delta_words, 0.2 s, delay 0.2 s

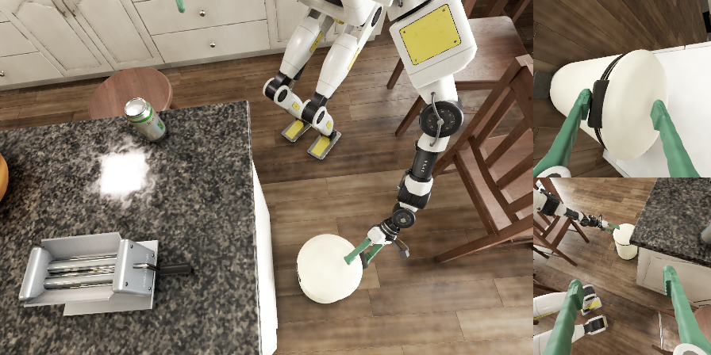R -218 479 773, 37 73 -58, -83 -1 -55, 124. L 223 1173 201, -55 69 -46, -73 -67 -13, 95. Camera 1566, -10 90 43, 99 11 0

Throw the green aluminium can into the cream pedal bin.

R right 0 L left 16 up 75 near 2 tipaway 1 cw 1 tipright 1 close 18
